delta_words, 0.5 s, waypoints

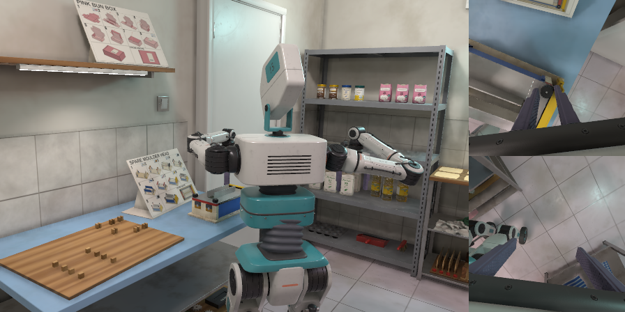R 566 463 1708, 0 100 0, 97 0 23, 128. L -25 519 1943, 0 100 0, 8 0 100, 32. Base. Camera 635, 1 19 98, 100 -3 0

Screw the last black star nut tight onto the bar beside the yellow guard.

R right 0 tipaway 0 L down 1 ccw 64 B500500500
